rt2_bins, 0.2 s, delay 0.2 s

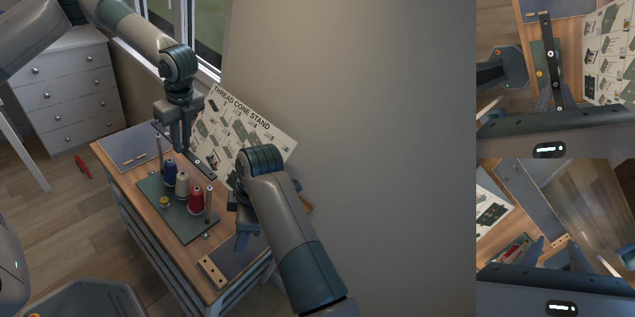R 529 -237 207, 0 0 -100, -67 -74 0, 61. L 553 68 252, 0 1 -100, 100 7 0, 22. Base. Camera 269 -418 798, 52 46 -72, 75 -64 13

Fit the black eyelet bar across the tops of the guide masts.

0 128 128 128 128 128 128 134 128 128 128 129 129 127 255 128 128 128
